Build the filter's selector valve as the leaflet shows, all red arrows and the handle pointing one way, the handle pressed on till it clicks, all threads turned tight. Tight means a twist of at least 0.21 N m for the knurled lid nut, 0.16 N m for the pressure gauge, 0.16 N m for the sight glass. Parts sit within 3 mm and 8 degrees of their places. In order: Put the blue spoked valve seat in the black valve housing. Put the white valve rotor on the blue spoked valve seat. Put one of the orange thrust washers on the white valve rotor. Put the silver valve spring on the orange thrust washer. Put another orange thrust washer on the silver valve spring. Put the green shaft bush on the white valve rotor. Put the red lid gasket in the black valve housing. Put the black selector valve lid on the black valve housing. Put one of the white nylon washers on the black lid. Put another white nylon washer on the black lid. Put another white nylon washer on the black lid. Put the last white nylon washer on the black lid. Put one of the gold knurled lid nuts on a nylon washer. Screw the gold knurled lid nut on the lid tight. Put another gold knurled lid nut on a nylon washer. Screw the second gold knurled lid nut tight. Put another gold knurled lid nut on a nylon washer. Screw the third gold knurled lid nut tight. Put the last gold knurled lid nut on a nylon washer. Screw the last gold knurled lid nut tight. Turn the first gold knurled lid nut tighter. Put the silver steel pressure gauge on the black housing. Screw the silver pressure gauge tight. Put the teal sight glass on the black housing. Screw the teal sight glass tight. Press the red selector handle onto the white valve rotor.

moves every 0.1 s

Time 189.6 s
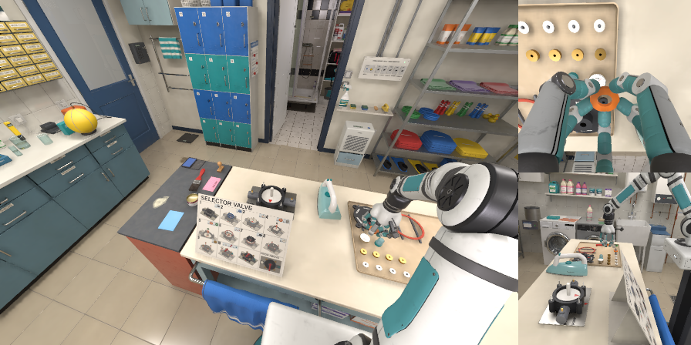C541 R617673356500600499465501593031t500477646i523492646m513519647r486519646l478493647e577548286 E515541

R455493530
R455494529
R455494529
R455495530501501500500
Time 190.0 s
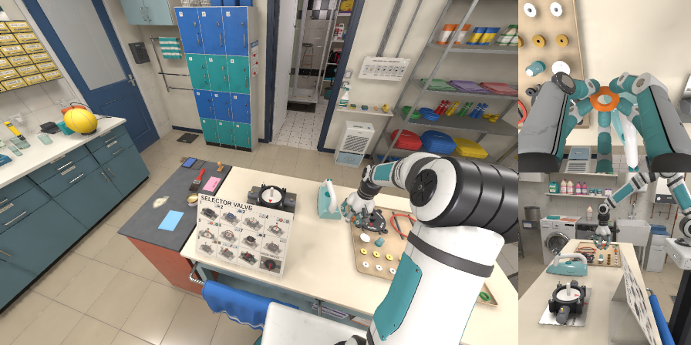C541 R598670369500600499465501594031t500477646i523492646m513519647r486519646l478493647e569549291 E515541

R456495530
R455496530
R455496530
R456496530
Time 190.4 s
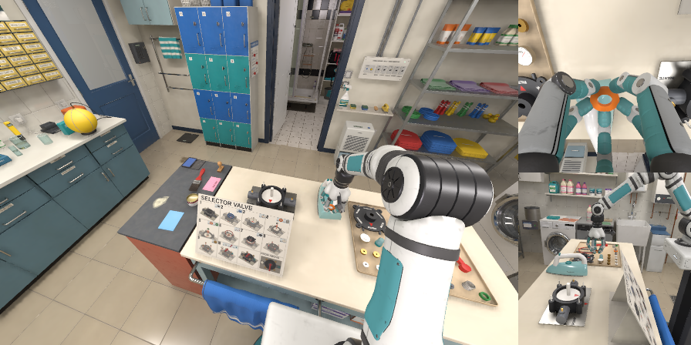C541 R581669381500600499465501594031t500477646i523492646m513519647r486519646l478493647e562551297 E515541

R456497529
R455497530
R455498529
R456499529
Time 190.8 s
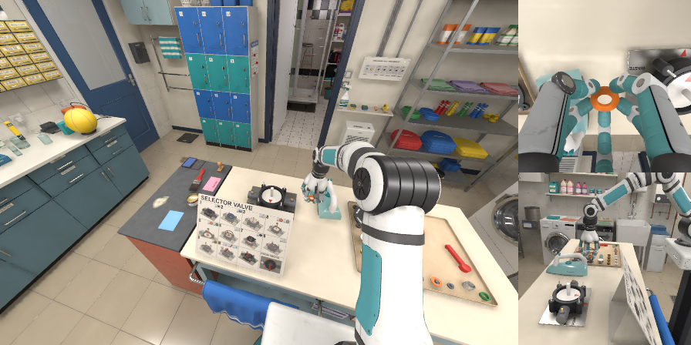C541 R558668395500600499465501594031t500477646i523492646m513519647r486519646l478493647e555557304 E515541

R456499530501501501500
R456499530
R456499529
R455500529r511489492
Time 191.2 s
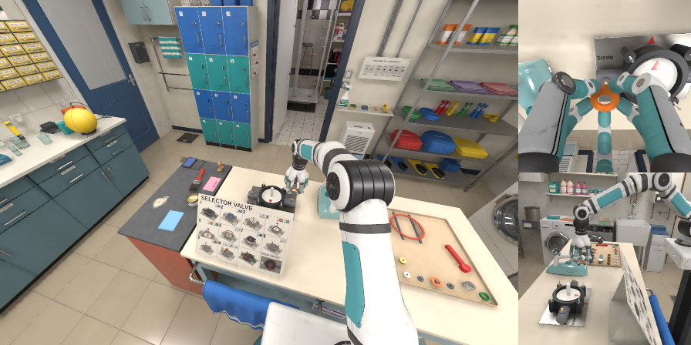C541 R539668408500600500466500594031t500477646i523492646m513519647r486519646l478493647e547566313 E515541

R455501530
R456504530
R458507528
R464512523
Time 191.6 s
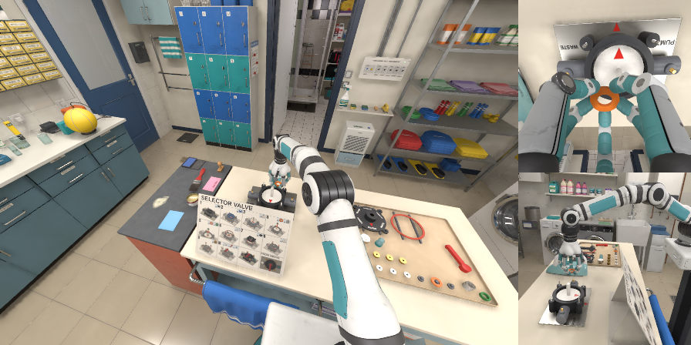C541 R522670420500600499466501594031t500477646i523492646m513519647r486520646l478493647e539581323 E515541

R473517517
R486521509
R496520502
R501511499
